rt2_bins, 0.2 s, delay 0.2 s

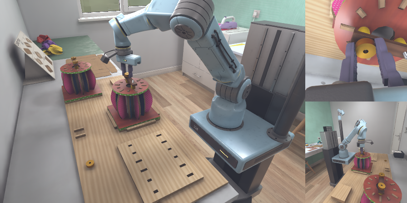R 443 -267 213, 1 0 -100, -51 86 0, 24. Base. Camera 677 475 540, -38 -76 -53, -89 45 0

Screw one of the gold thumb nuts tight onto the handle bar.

0 124 129 128 128 127 40 182 128 128 128
